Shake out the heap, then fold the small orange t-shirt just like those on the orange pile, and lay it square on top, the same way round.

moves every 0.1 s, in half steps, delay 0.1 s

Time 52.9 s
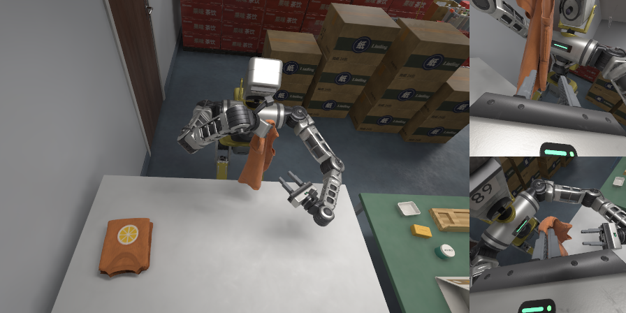C551 R544652408553564556573500431004e478672404 L573706393440500580580500560044e636716414

hold
hold
hold
hold
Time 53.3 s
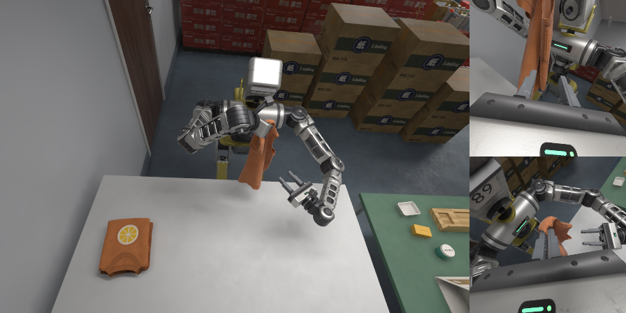C551 R544652408553564556573500431004e478672404 L573706393440500580580500560044e636716414

hold
hold
hold
hold
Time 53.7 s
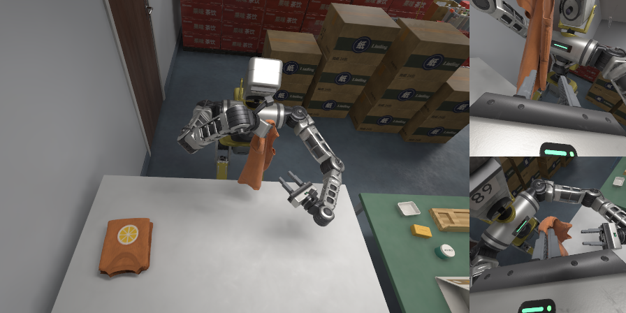C551 R544652408553564556573500431004e478672404 L573706393440500580580500560044e636716414

hold
hold
hold
L492500509
L482502519500498500497
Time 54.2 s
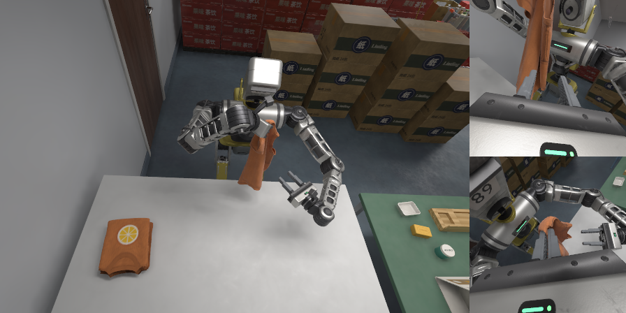C551 R544652408553564556573500431004e478672404 L573706393440500580580500560044e635716414

L473502528500496500500
L471502531500494500500e511526515
L470502533499494502500e509528516
L472500529499494502500e507524515
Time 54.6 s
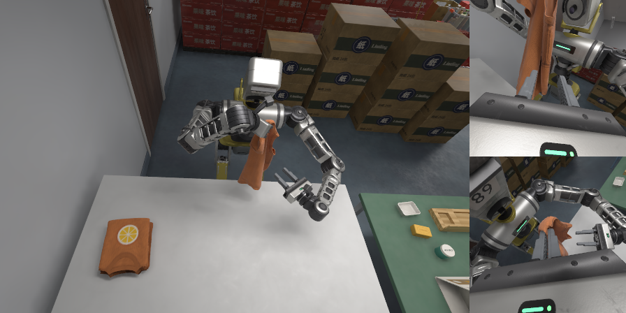C551 R544652408553564556573500431004e478672404 L568706398438500579579500562041e638719416

L475500529e505518511
L478500528500498500497e502520508
L479500527e498518506
L479500527e495520507
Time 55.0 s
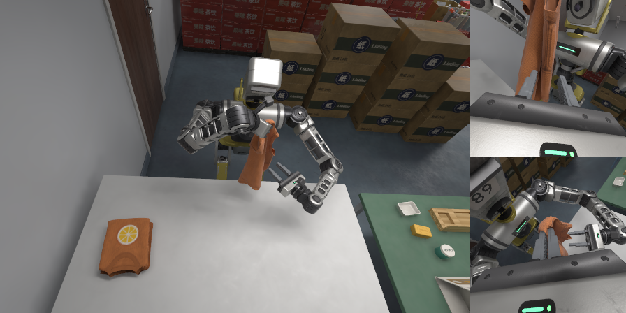C551 R544652408553564556573500431004e478672404 L562706405436500577577500564038e639723419

L480500525e492520504
L482500522e492518504
L487500515
L493500510500500500497
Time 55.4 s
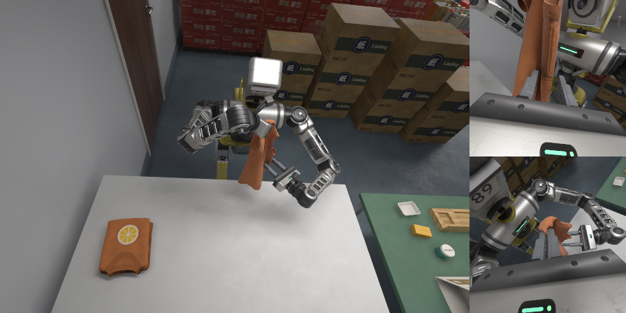C551 R544652408553564556573500431004e478672404 L558706410436500577577500564038e638728420

L498500503500500500497
L499500502
L500500500500500500489
hold
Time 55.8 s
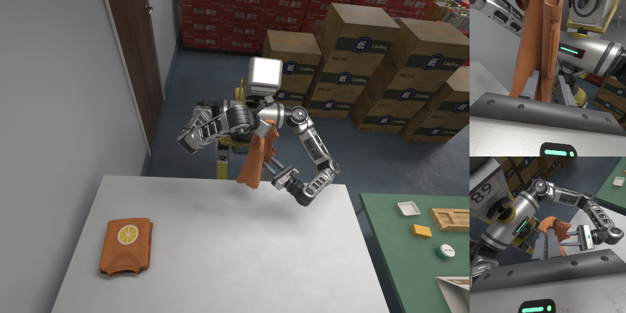C551 R544652408553564556573500431004e478672404 L557706411436500577577501564035e638728421

L500500500500500500490
L500500500500500500490
L500500500500500500497
hold
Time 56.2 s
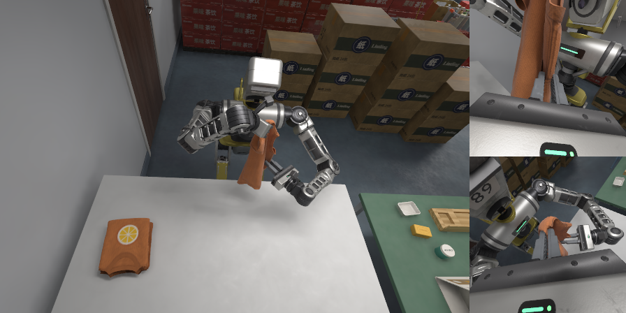C551 R544652408553564556573500431004e478672404 L557706411436500577577500564014e638728421

L500500500500500500494
L500500500500500500494
hold
hold
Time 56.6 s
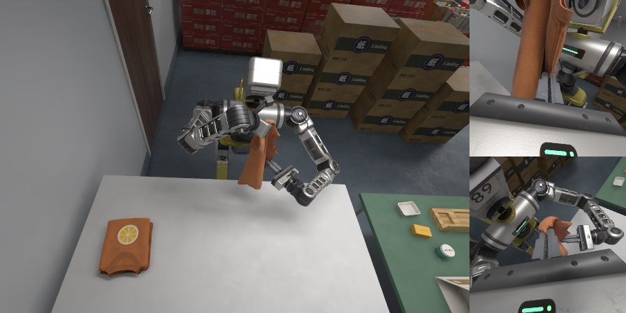C551 R544652408553564556573500431004e478672404 L557706411436500577577500564003e638728421

hold
hold
hold
hold
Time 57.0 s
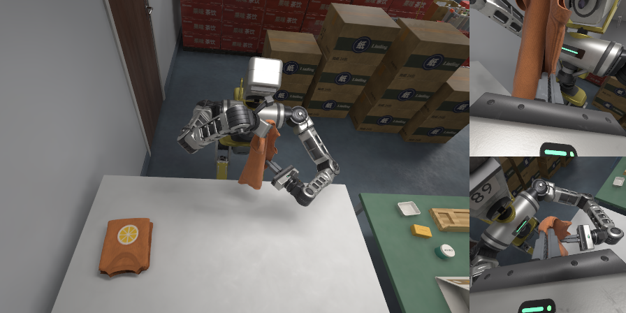C551 R544652408553564556573500431004e478672404 L557706411436500577577500564003e638728421

hold
hold
hold
hold
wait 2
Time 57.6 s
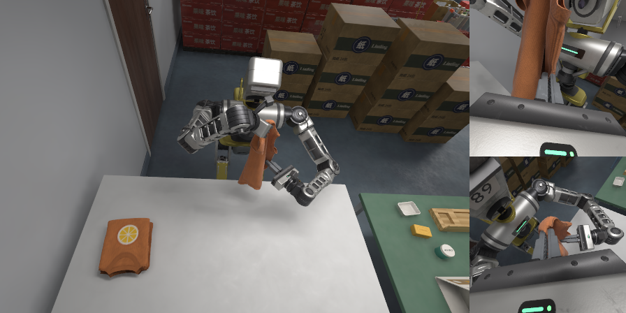C551 R544652408553564556573500431004e478672404 L557706411436500577577500564003e638728421

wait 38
R492500497497506501500 L505496496497494493500
R484500491495512504500 L510494490492488487500
R478500487494514505500 L514490488489486485500
R474502485495512504500 L516488484489486485500
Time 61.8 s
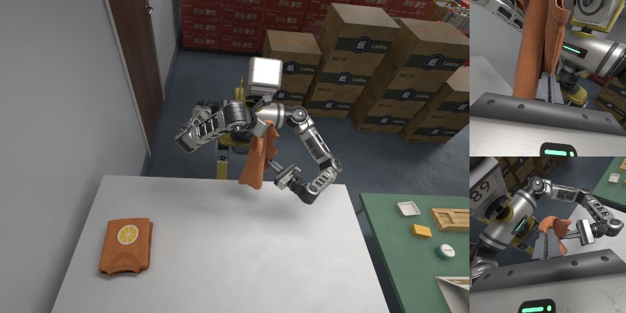C551 R542652407555566551569499427004e476672404 L558705410432507573573498568003e640726421

R473502483495512504500 L519486484489484485500
R473502483494514505500 L519484484490484483500
R474502485494514505500 L517484483489484485500
R473504483494514505500 L517484483489486485500
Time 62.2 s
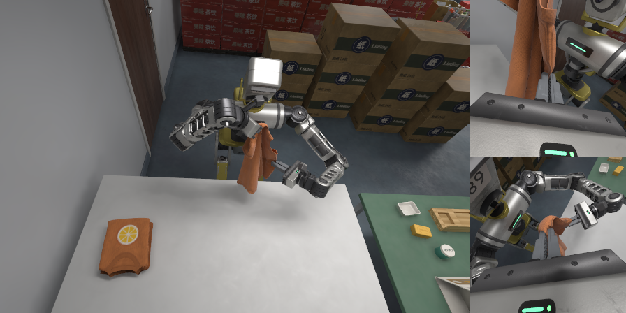C551 R537652403557570542561498421004e471671405 L562702406426521564564496576003e645720422

R474504485495514504500 L515484481489486485500
R476504486495512504500 L514482483489484485500
R479506485494512505500e475494512 L513482485489484485500
R479508485494514505500e470492515 L513480485491486484500
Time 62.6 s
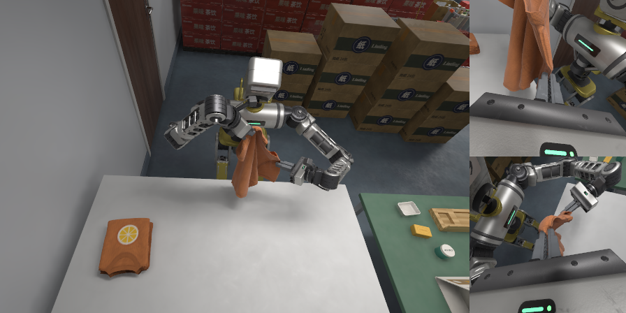C551 R531653400558574534553497415004e466671407 L566699403422535552555496584003e648714423

R479508485495514504500e470494515 L513480485491486484500
R479510485495514504500e471496514 L513480485489484485500
R480510486494514505500 L513480485489484485500
R480510486494514505500 L510478485489486485500
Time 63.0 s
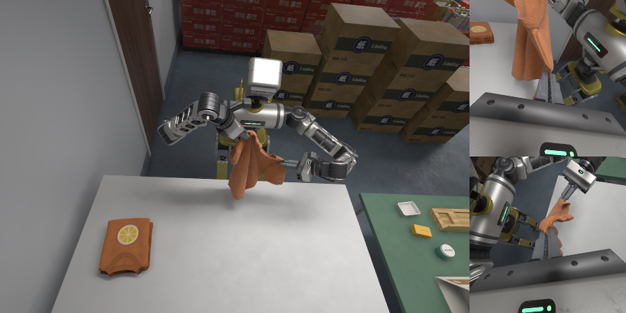C551 R527655396559577524544495410004e459669410 L569694399422548540544497590003e651707424

R481510485494514505500 L509478484489486485500
R483512486495514504500e475496514 L509478484489484485500e503462502
R483512486493514503500e470494518 L510476482489484485500
R483512486492512504500e474496516 L510474482489484485500
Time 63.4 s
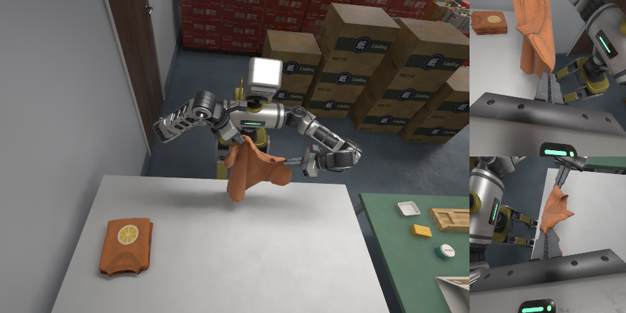C551 R523658393558580515534492406004e454669412 L571689396424560527533500594003e651700424

R483514486494512505500e482498512 L509476484491486484500
R486514485495514504500 L506476485490486486500
R486514485495514504500 L504474483489484485500
R486514485494514505500 L504474483489484485500
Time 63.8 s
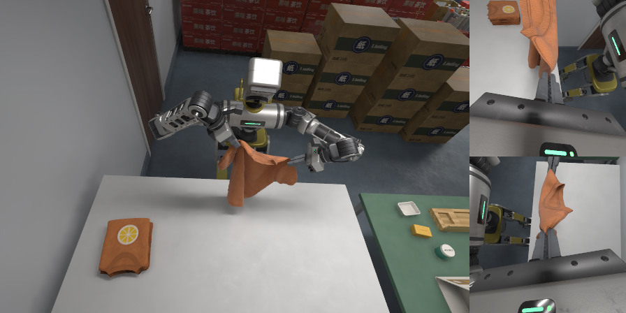C551 R519661390557582505525488404004e450669415 L572684392429569514523504597003e651693424

R489516485494514505500 L501472484489486485500
R489516485495514504500 L501470481489486485500
R487518484495514504500 L499468480489484485500
R489520485494514505500 L499468480490484483500
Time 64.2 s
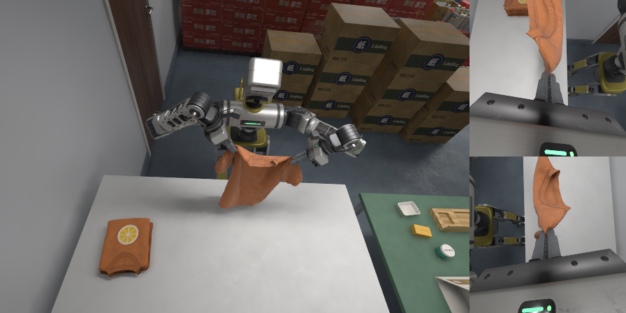C551 R517664387554584496516485402004e447670417 L573678388437578500513510599003e648685422

R491518484494514505500 L500468483490484483500
R491516484495512504500 L501470484489484485500
R494514488495512504500 L500476486489486485500
R496512492495514504500 L501482488490486486500
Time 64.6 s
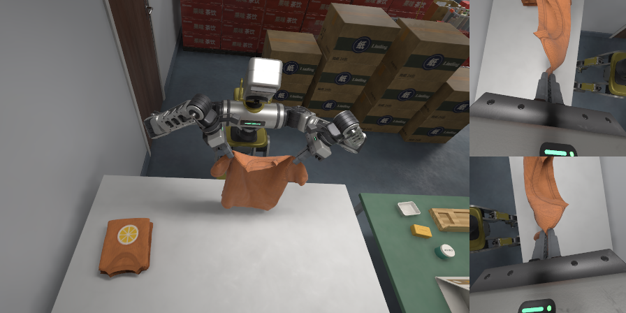C551 R515668383550586487507481402004e444672418 L573671384448584487503517599003e644677421

R498506496 L499490494493492493500
R498502499499502502500
hold
L500500500500500500500
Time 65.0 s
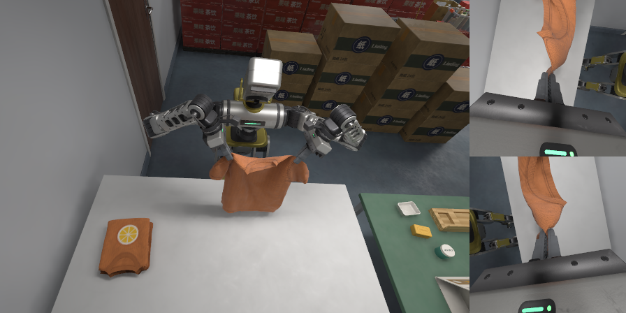C551 R514669383548586483502479402004e443672418 L573669383453586481499521598003e642673421

hold
hold
hold
hold
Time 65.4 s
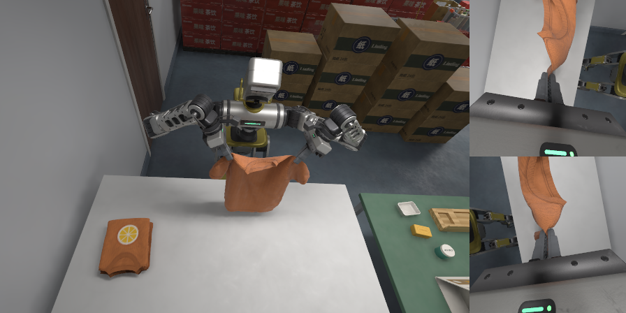C551 R514669383548586483502479402004e443672418 L573669383453586481499521598003e642673421

hold
hold
hold
hold
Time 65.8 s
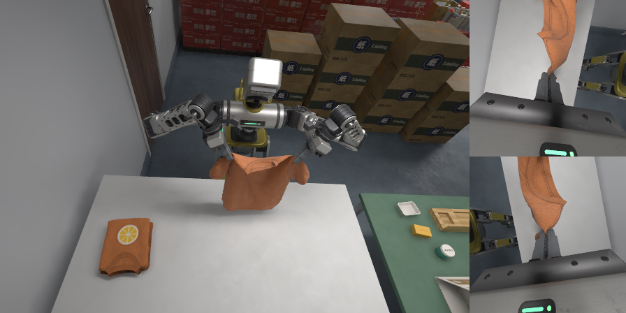C551 R514669383548586483502479402004e443672418 L573669383453586481499521598003e642673421

hold
hold
hold
hold
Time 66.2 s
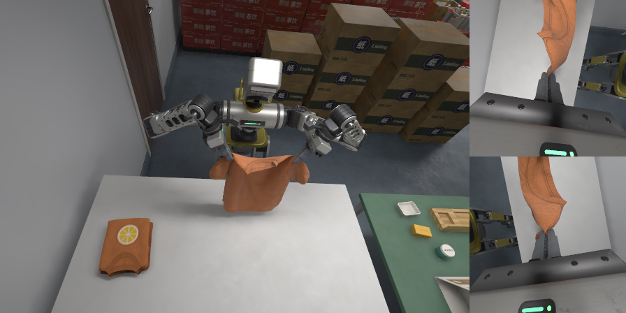C551 R514669383548586483502479402004e443672418 L573669383453586481499521598003e642673421

hold
hold
hold
hold
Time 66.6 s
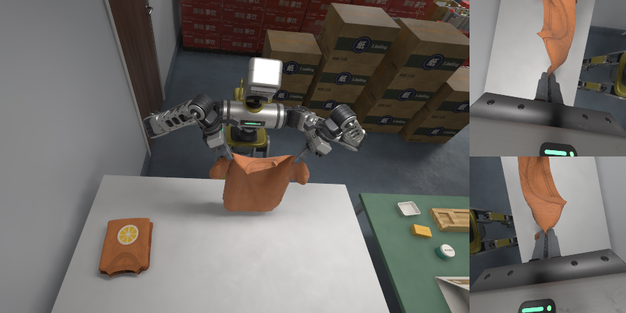C551 R514669383548586483502479402004e443672418 L573669383453586481499521598003e642673421

hold
hold
hold
hold
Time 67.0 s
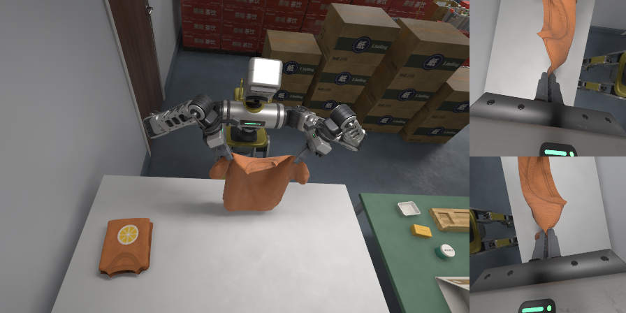C551 R514669383548586483502479402004e443672418 L573669383453586481499521598003e642673421

hold
hold
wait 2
R500498500 L500498500
R500488500e498486503 L500490500e502484504
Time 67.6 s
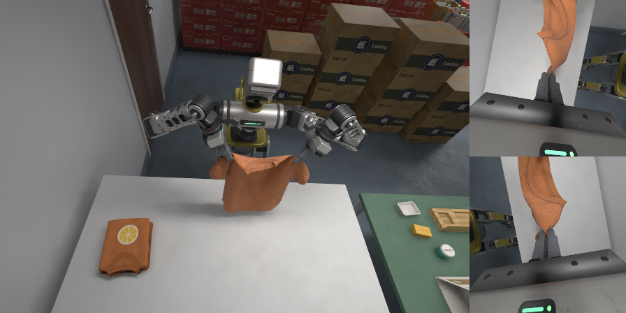C551 R514669383548586483502479402004e443672418 L573669383453586481499521598003e642673421

R500474500e498470503 L500474500e502468504
R500458500e500460500 L502458501e500458500
R500448500e503454499 L500448500e496452499
R500450500e503454499 L500450500e496454499
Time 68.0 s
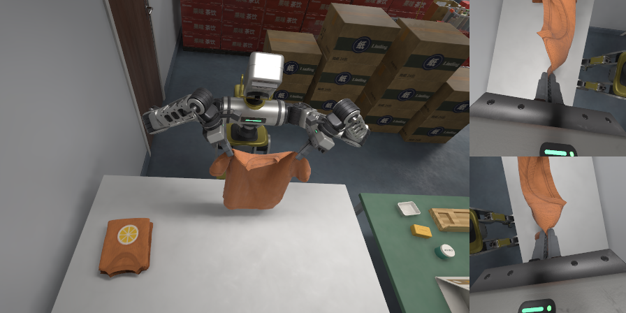C551 R514662382548586483502479402004e443666419 L573662383453586481499521598003e642667421

R502458501e500458500 L500458500e498458499
R502458501e500458500 L500458500e498458499
R500460500e499460502 L500460500e500458500
R500460500e500460500 L499460502e500460500
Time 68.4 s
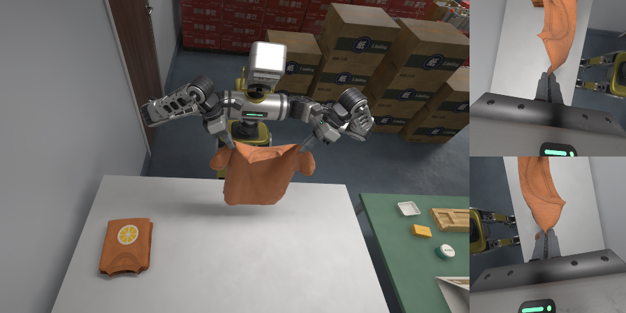C551 R514652383548586483502479402004e444656419 L573652383453586481499520598003e641658421

R500460500e498462499 L500460500e500460500
R500466500e496464499 L500466500e503462499
R500478500e493472503 L500478500e506472502
hold
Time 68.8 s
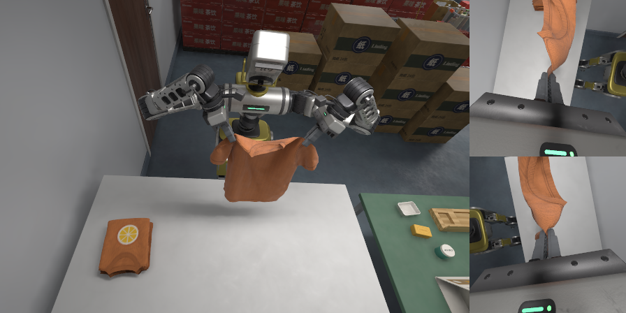C551 R514645383548586483502479402004e444648418 L573645383453586481499521598003e641649421

hold
hold
hold
R500498500
R499500497498500499500 L500500500
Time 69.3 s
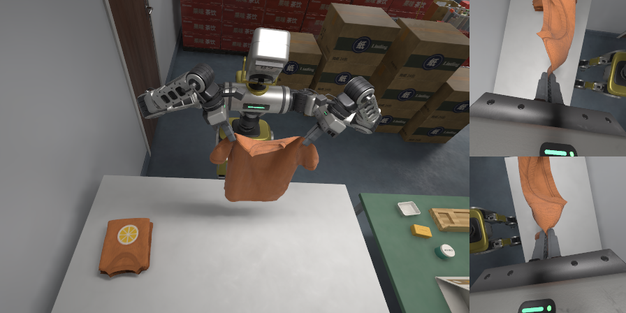C551 R514644383548586483502479402004e443646419 L573644383453586481499521598003e642648421

R498504492493502500500 L501504491494498498500
R497510483486502503500 L503510482488498496500
R498516474483502503500 L503516475483498496500
R497520469483502503500 L504520469483498496500
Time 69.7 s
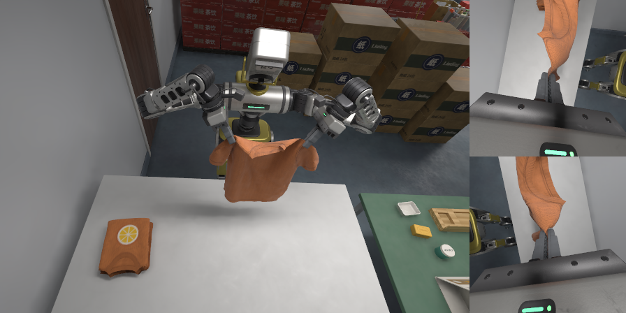C551 R514646380547585476502473404004e442647419 L573646381455586476498526596003e642648421

R498522464482502505500 L504522466483498496500
R498522464482502505500 L504522466483498496500
R497522466483502503500 L504522469482498497500
R496520468483502503500 L506520470482498497500
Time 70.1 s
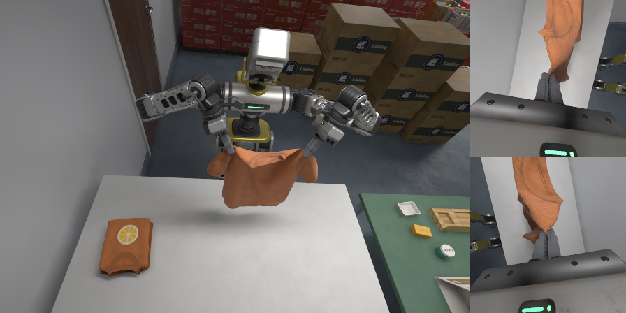C551 R514651373544583465501461408004e441650419 L574651374458584464498538592003e644651421

R498516474483502503500 L503516475483498496500
R498512482483502503500 L501512481483498496500
R498506489 L502506490
L502502497496500499500
